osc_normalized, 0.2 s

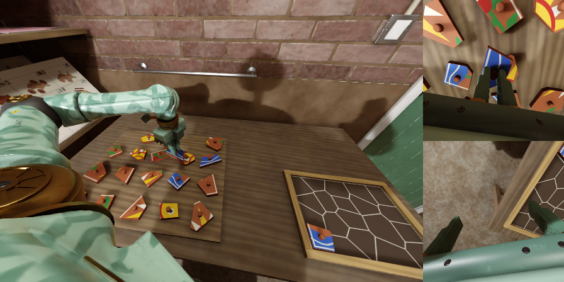R 402 -364 1000, 1 1 -100, 42 91 1, 110. L 398 396 892, 0 0 -100, 99 15 0, 12. Base. Head 37 42. Camera 173 50 1286, 59 45 -67, 60 -80 0

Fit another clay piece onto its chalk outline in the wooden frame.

[0.000, 0.000, 0.000, 0.000, 0.000, 0.000, -1.00, 0.024, -0.306, -0.004, -0.010, 0.001, 0.097, 0.99, 0.000, 0.000, 0.000, 0.000, 0.000]
